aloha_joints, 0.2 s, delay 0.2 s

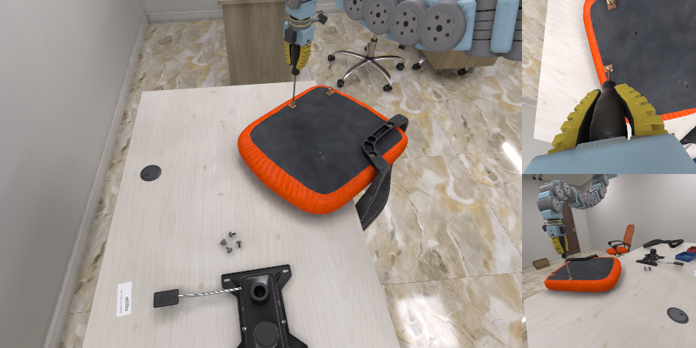R joints 1 22 -7 8 -5 -33 -99, 791 94 248, 1 0 -100, -95 -31 -1, 18. Torso joints 423. Base. Camera -20 592 854, 57 -25 -78, -43 -90 -2
[0.026, 0.383, -0.114, 0.147, -0.094, -0.580, -1.721, 0.19, 0.423, 0.000, 0.000, 0.000]

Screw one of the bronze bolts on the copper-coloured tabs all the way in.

[-0.069, 0.374, -0.048, 0.163, -0.040, -0.589, -0.841, 0.05, 0.422, 0.000, 0.000, 0.000]
